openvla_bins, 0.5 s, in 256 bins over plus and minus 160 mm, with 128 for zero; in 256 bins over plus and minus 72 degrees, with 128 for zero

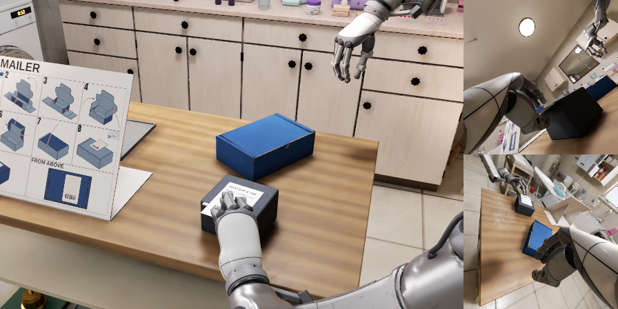R 300 -200 1170, -2 86 51, -89 22 -40, 22, tips 15 31 134, 26 69 135, 6 70 136, -11 43 72. L 0 120 844, -22 -5 97, 10 99 8, 28, tips 15 -28 134, 26 -72 135, 7 -73 135, -11 -44 72. Base. Camera 1410, 1 -86 -51

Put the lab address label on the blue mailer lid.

128 128 128 128 128 128 55 128 128 128 128 128 128 128 128 128 128 128 128 128 128 128 128 128 128 37 129 123 128 128 132 128 128 134 128 128 128 128 128 128 128
